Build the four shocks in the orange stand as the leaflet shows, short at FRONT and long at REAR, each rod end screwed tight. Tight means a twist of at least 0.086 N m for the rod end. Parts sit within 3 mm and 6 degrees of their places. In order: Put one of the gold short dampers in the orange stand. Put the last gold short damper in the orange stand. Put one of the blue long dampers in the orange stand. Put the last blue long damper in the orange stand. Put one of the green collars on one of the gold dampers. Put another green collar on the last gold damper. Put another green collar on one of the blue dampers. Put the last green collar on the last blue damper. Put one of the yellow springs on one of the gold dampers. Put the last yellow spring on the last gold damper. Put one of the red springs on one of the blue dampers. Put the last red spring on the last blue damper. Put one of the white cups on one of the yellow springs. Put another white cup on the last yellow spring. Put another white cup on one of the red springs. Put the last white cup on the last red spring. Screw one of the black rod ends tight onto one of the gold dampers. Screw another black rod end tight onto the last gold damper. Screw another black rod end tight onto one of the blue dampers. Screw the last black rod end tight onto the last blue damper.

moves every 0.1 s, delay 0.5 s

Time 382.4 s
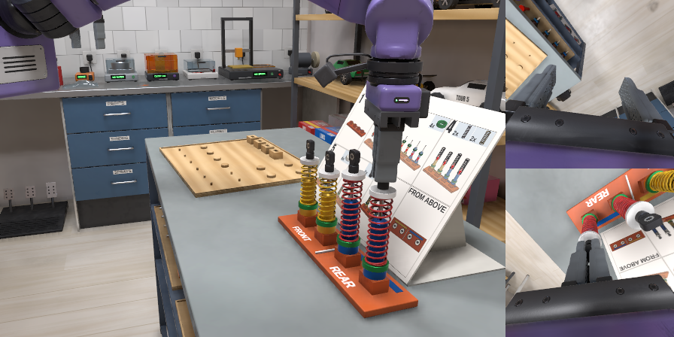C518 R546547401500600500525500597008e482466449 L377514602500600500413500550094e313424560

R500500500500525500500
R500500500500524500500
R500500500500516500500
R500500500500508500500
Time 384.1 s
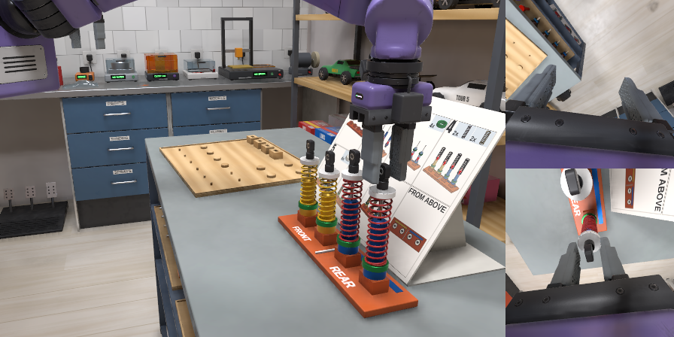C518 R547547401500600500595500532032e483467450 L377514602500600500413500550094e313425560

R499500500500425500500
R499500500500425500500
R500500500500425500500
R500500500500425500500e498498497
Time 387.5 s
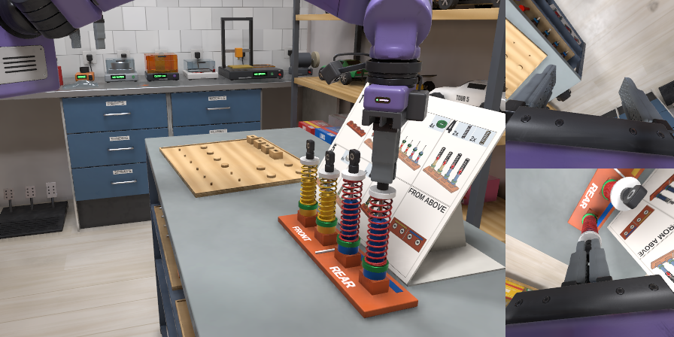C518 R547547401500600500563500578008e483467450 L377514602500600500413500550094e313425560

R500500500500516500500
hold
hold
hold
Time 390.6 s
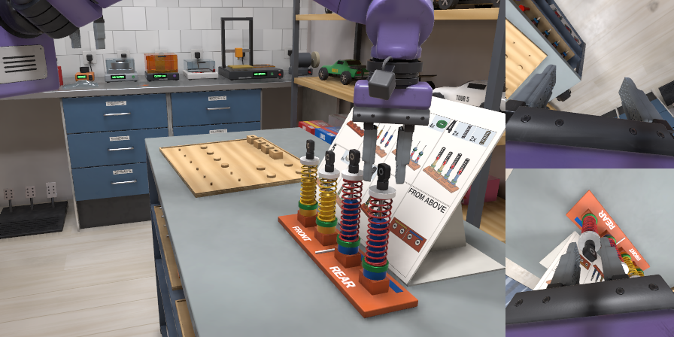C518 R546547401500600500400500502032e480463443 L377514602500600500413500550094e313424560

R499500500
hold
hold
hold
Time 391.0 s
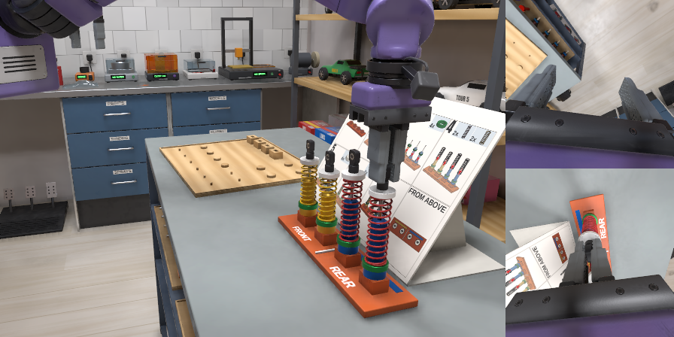C518 R547547401500600500405500469008e480462442 L377514602500600500413500550094e313424560

R500500500500525500500
R500500500500550500500e503504509
R500500500500569500500
R500500501500573500500
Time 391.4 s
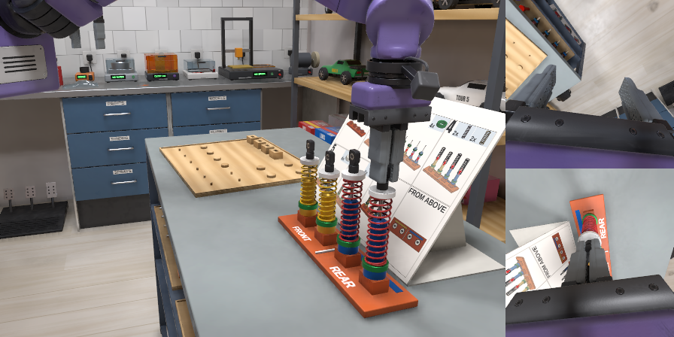C518 R546547401500600500405500469008e480462443 L377514602500600500413500550094e313424560

R500500501500574500500
R500500500500575500500
R500500500500575500500
R500500500500575500500
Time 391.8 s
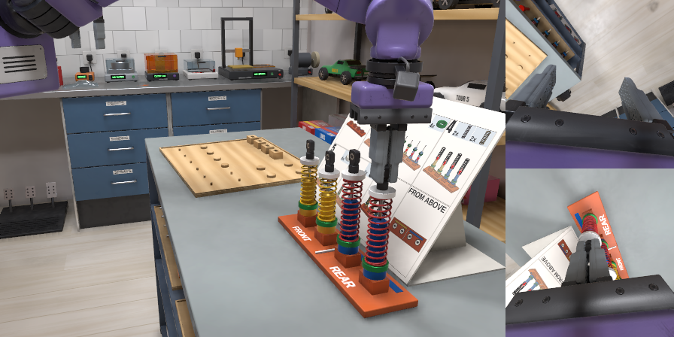C518 R546547401500600500401500514008e481463445 L377514602500600500413500550094e313424560

R500500500500575500500e504506507
R500500500500575500500
R500500500500575500500
R500500500500575500500
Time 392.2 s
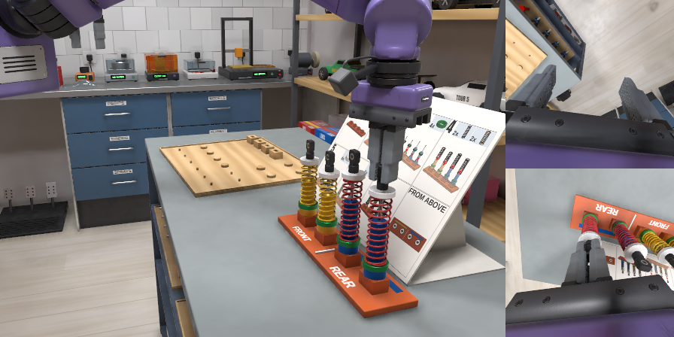C518 R546547401500600500449500586008e482464447 L377514602500600500413500550094e313424560

R500500500500575500500
R500500499501571500500e502506504
R500500500501550500500
R500500500500526500500
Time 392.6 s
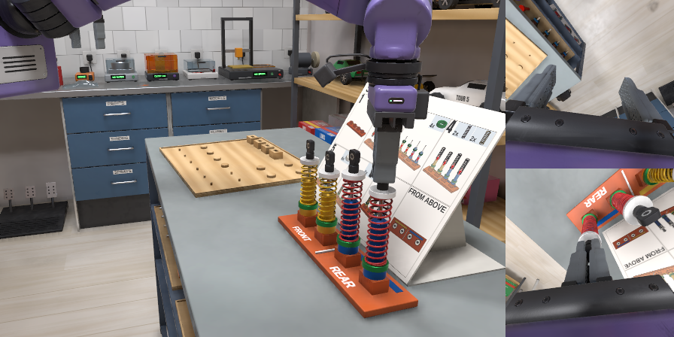C518 R546547401500600500536500593008e483466449 L377514602500600500413500550094e313424560

hold
hold
hold
R500500500500500500524
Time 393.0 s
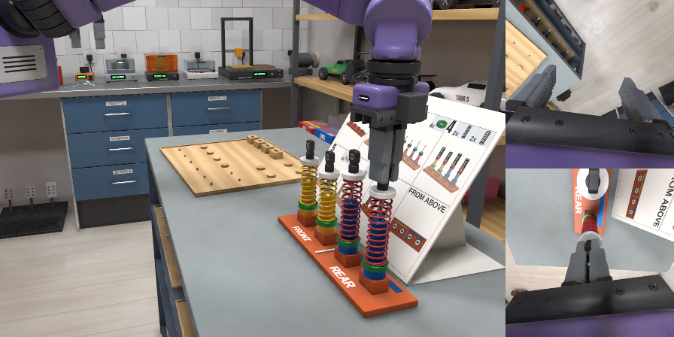C518 R546547401500600500593500538008e483467450 L377514602500600500413500550094e313424560

hold
hold
hold
hold
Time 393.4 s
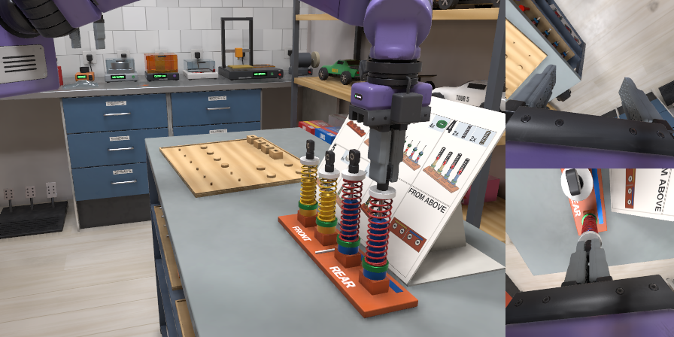C518 R546547401500600500595500531008e483468451 L377514602500600500413500550094e313424560

hold
R500500500500496500500
R500500500500475500500
R500500500500451500500
R499499500500433500500
R499499500500427500500
R499500500500426500500e498496496
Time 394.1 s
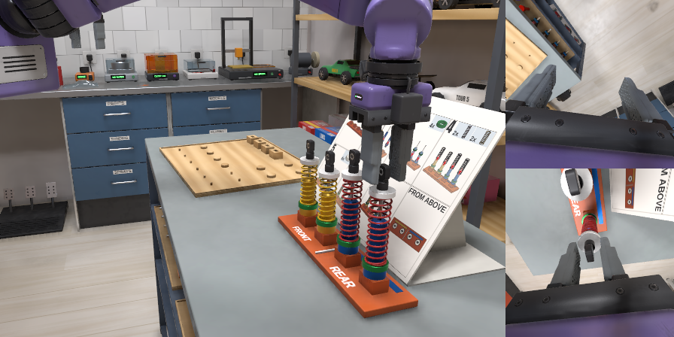C518 R546547401500600500595500531032e483468451 L377514602500600500413500550094e313424560

R500500500500425500500
R500500499500425500500
R500500500500425500500
R500500500500425500500e498497496
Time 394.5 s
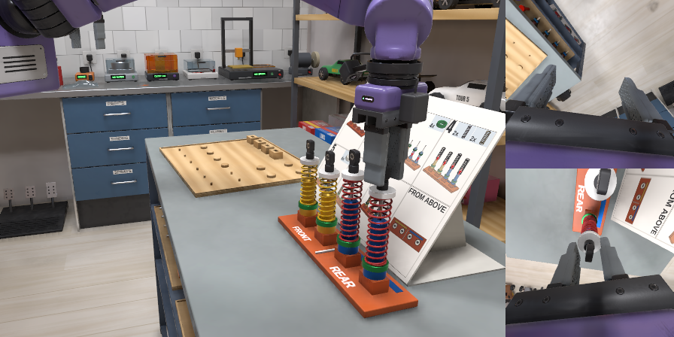C518 R547547401500600500564500577032e483466449 L377514602500600500413500550094e313424560

R499500500500425500500
R500499500500425500500
R500500500500425500500
R500500500500425499500
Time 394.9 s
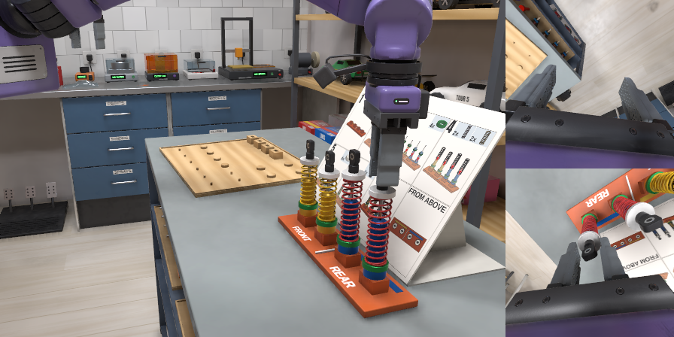C518 R547547401500600500479500598032e482465447 L377514602500600500413500550094e313424560

R500500500500429499500
R499500500500450500500
R500499500500474500468
hold
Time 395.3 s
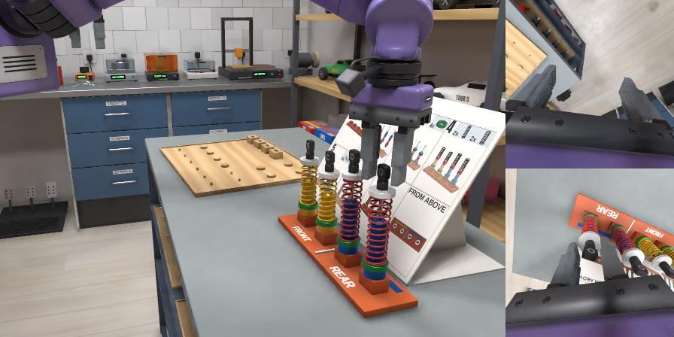C518 R546547401500600500411500545032e481463445 L377514602500600500413500550094e313424560

hold
hold
hold
hold
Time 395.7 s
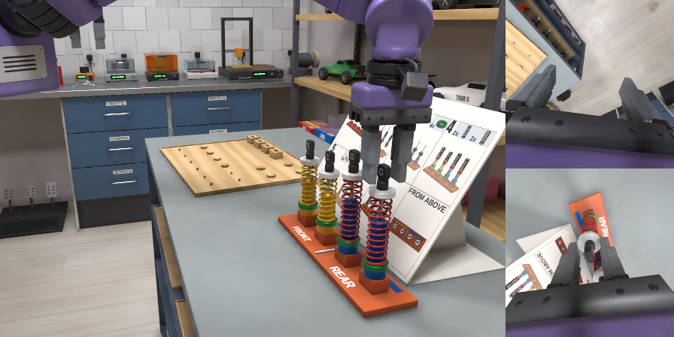C518 R546547401500600500404500472032e480462443 L377514602500600500413500550094e313424560

R500500500500525500500e503504507
R500500500500550500500
R500500500500569500500
R500500501500574500500
R500500500500575500500
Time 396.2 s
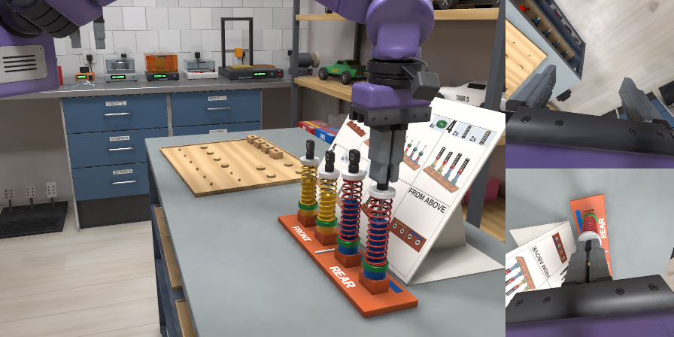C518 R546547401500600500405500469008e480462442 L377514602500600500413500550094e313424560

R500500500500575500500
R500500500500575501500
R500500500500575501500
R500500500500575500500e504506507
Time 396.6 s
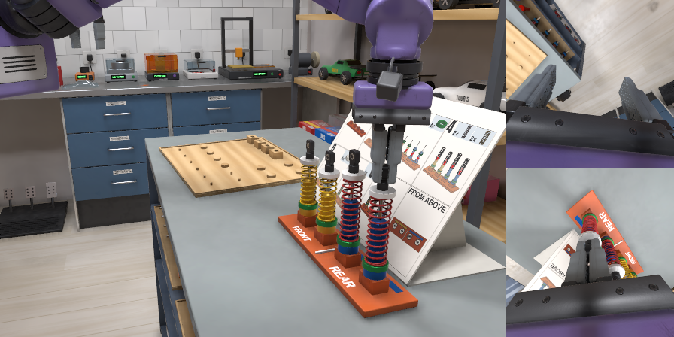C518 R546547401500600500407500536008e481463445 L377514602500600500413500550094e313424560

R499500500500574500500
R499500500500571500500
R500500500500565500500
R500500500500553500500
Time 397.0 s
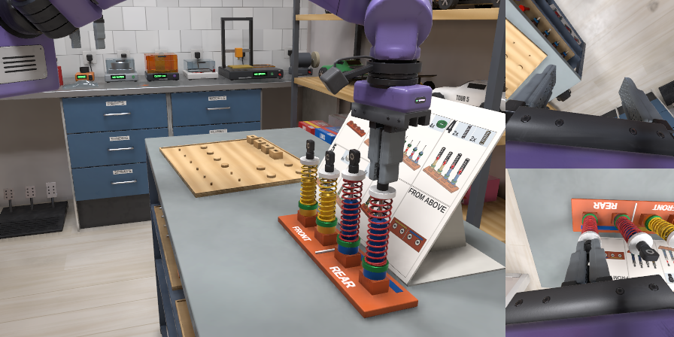C518 R547547401500600500470500595008e482465447 L377514602500600500413500550094e313424560

R500500500500541500500
R500500500500534500500
R500500500500530500500
R500500500500523500500e501503503
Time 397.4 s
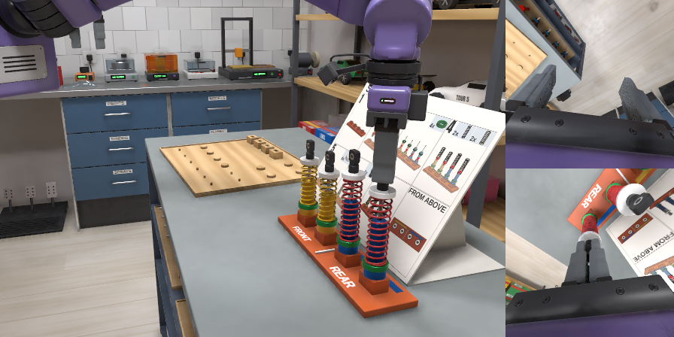C518 R546547401500600500552500585008e483466449 L377514602500600500413500550094e313424560

R500500500500516500500
R500500500500512500500
R500500500500510500500
R500500500500509500500
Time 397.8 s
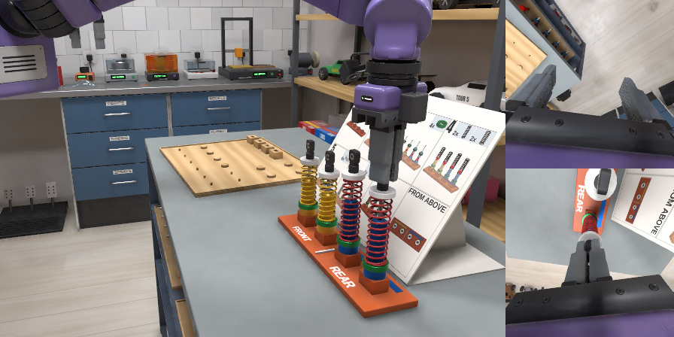C518 R546547401500600500584500554008e483467450 L377514602500600500413500550094e313424560

R500500500500509500500
hold
hold
hold
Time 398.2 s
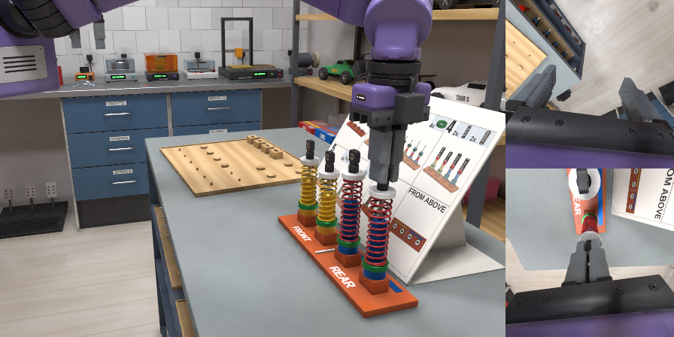C518 R546547401500600500592500539008e483467451 L377514602500600500413500550094e313424560

hold
R500500500501501500522
hold
hold
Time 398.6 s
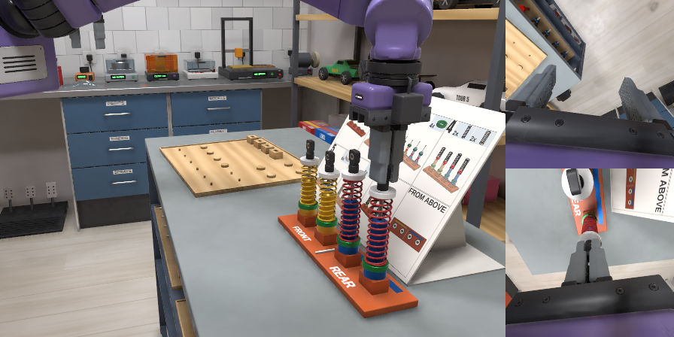C518 R546547401500600500595500532008e483467451 L377514602500600500413500550094e313424560

hold
hold
hold
R499492500
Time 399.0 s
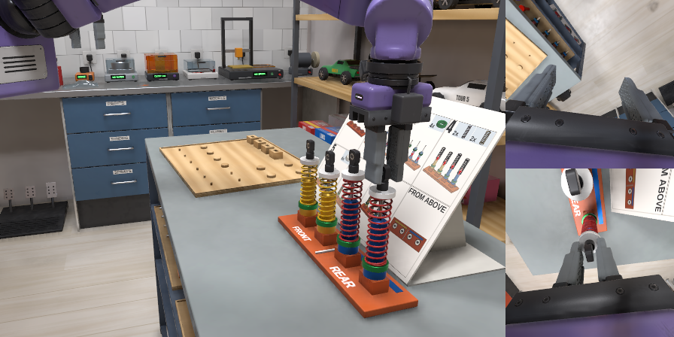C518 R547547401500600500595500531030e483468450 L377514602500600500413500550094e313424560

R499482500
R499468500
R497459501
R487458506
R475463511500500500540e489468530
R463474517499500500540
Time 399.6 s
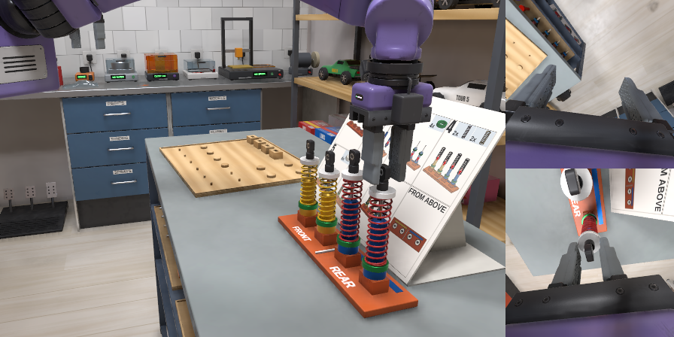C518 R546546401500600501595500531030e483466450 L377514602500600500413500550094e313424560

R455484520499500500540
R451491523500500501524
R451493522
R458495518e483482531
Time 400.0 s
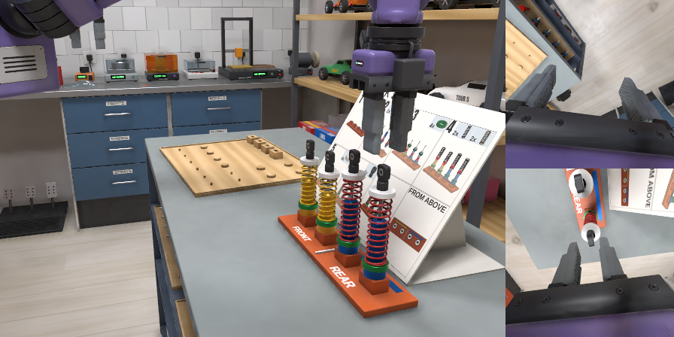C518 R544533402500600501595500531030e480457455 L377514602500600500413500550094e313424560

R468496513
R482499508500500501500
R492500504
hold
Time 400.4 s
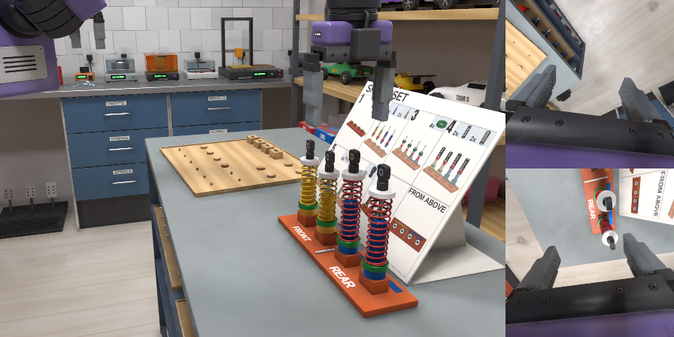C518 R529527409501600500595499531094e474446470 L377514603500600500413500550094e313424560

hold
hold
hold
hold
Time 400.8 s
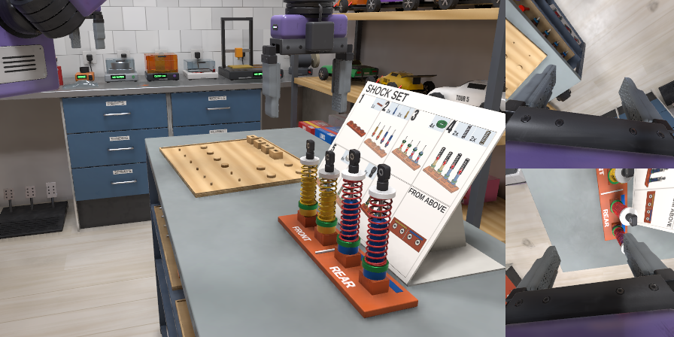C518 R519526413500600500595500531094e470443476 L377514602500600500413500550094e313424560

hold
hold
hold
hold
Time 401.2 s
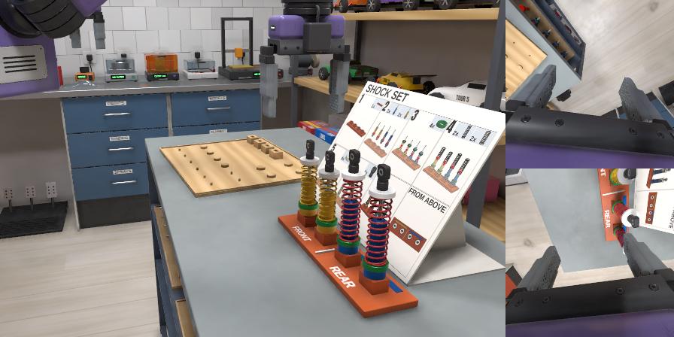C518 R519526413500600500595500531094e470443476 L377514602500600500413500550094e313424560

hold
hold
hold
hold
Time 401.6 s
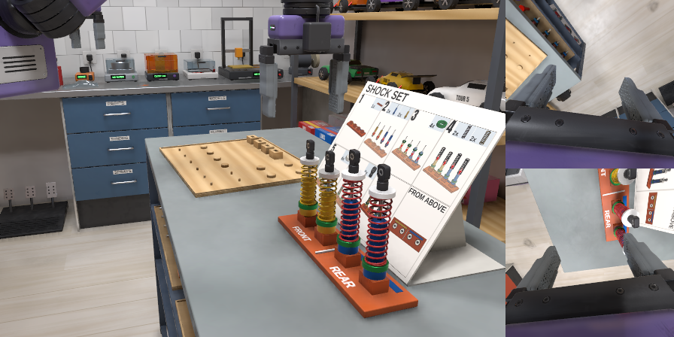C518 R519526414500600500595500531094e470443476 L377514602500600500413500550094e313424560

hold
hold
hold
hold
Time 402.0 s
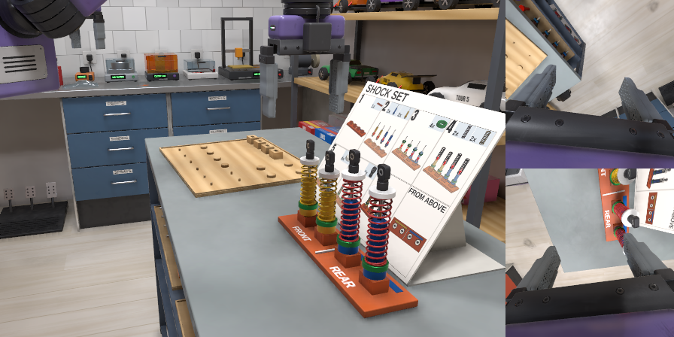C518 R519526414500600500595500531094e470443476 L377514602500600500413500550094e313424560

done
